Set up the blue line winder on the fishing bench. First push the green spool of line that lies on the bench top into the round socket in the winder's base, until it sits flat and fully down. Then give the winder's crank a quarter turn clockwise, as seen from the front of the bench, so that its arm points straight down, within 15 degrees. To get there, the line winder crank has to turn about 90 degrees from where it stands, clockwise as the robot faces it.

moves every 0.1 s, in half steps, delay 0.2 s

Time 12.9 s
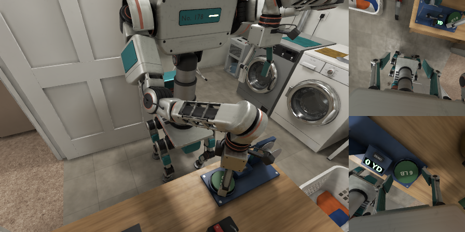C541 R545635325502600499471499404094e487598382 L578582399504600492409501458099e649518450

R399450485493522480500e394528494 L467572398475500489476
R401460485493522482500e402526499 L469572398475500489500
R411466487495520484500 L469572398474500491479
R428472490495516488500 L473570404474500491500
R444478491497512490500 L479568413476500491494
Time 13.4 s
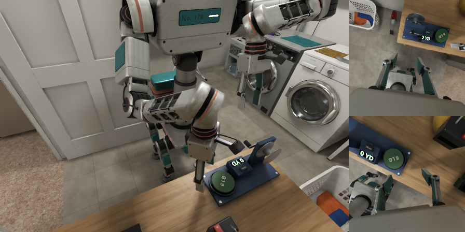C541 R526623322516598491456499410094e468603380 L572598377513596475409501458058e637525438

R466488494 L486564429482502493500e465552472
L493562444486502495500e473548479
R496500500 L502562456e483546485
L506562464496500500500e489544489
L509554472e494540494
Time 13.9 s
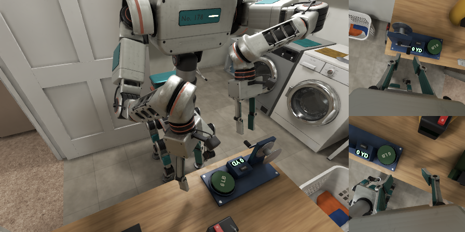C541 R516619321521597488450500414094e459605381 L568612361518591463409501458043e627535430

L507548480e494538496
L507530488e496524496
hold
L500502498
L500500500500500500471
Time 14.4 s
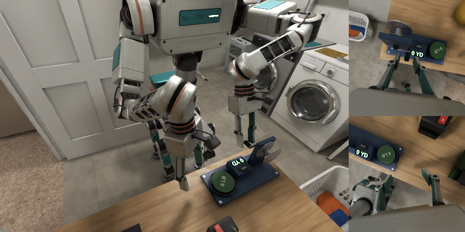C541 R516620321521597488450500414094e459605381 L570622355518591462409500458043e625544428

hold
hold
hold
hold
hold
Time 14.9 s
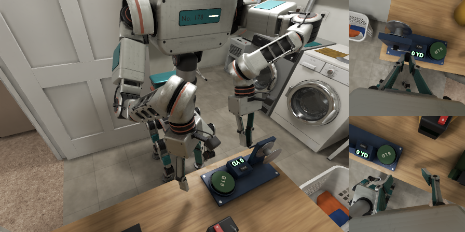C541 R516619321521597488450500414094e458605381 L570623355518591462409500458016e625544428

L500510500
L502518502
L506530504
L512534507
L520536509
L525534513
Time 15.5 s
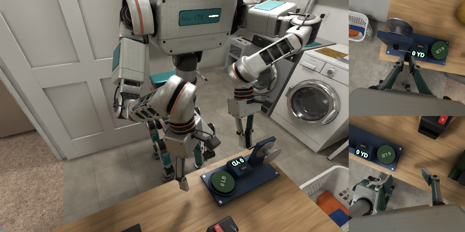C541 R516620321521597488450500414094e458605381 L570626356518591462409500458016e625545428

L533528516
L535520518
L535512516
L531504514
L522500509
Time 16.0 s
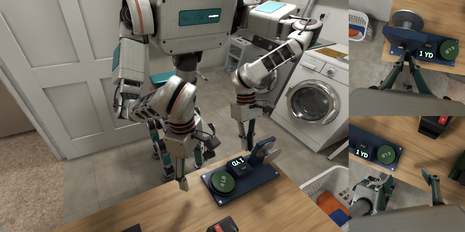C541 R516620321521597488450500414094e458605381 L575632358518591462409500459016e629549430

hold
hold
hold
hold
L500498500498500500526
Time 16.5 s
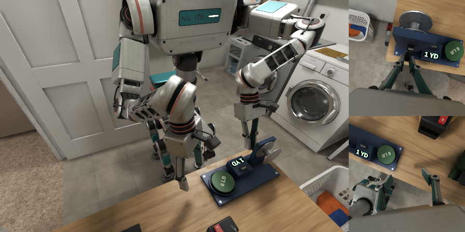C541 R516619321521597488450500414094e458605381 L579633360518591462409500458016e633549432

L498494502
L495480512
L489466523
L482448535
L478438543
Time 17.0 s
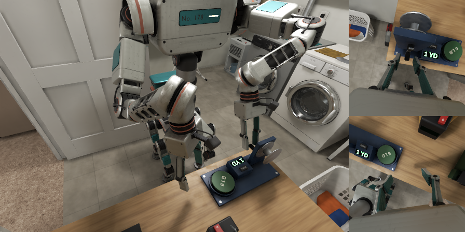C541 R516619321521597488450500414094e458605381 L578631361518590461409500458042e633548432

L480434545e506458506
L480440543
L484450535
L487460527
L491476518
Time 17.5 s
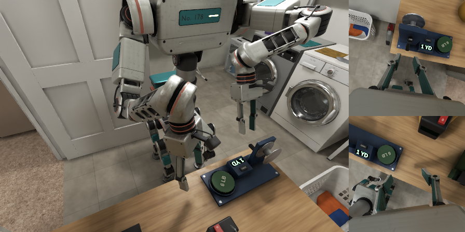C541 R516619321521597488450500413094e459605381 L574619369518590461409500458042e635539434

L496488508502500500500
hold
hold
hold
hold
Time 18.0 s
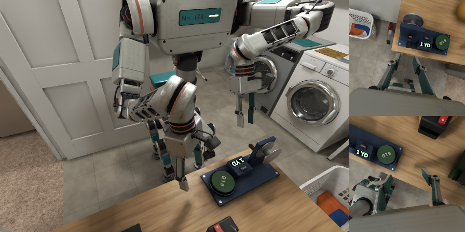C541 R516619321521597488450500414094e459605381 L573613373518591462409500458042e635535434

hold
hold
hold
hold
hold
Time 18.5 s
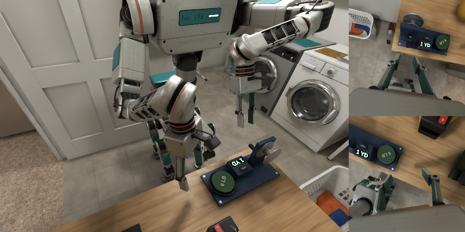C541 R516619321521597488450500414094e459605381 L573613373518591462409500458042e635535434

hold
hold
hold
hold
hold
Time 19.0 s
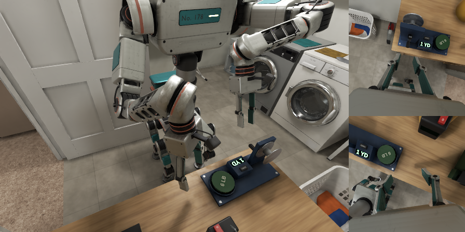C541 R516619321521597488450500414094e459605381 L573613373518591462409500458042e635535434

done
